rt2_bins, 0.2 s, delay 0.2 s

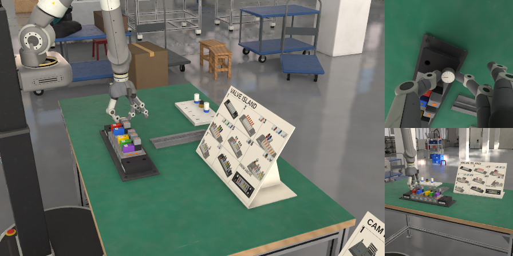R 344 -135 77, -1 0 -100, 98 22 -1, 29, tips 0 -29 176, 30 96 175, 0 23 177, -30 98 175. Base. Camera -183 -1741 809, 43 80 -42, 88 -47 0

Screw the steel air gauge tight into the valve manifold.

0 128 127 128 128 128 38 233 128 128 128 128 128 128 128 128 128 128 128 128 128 128 128
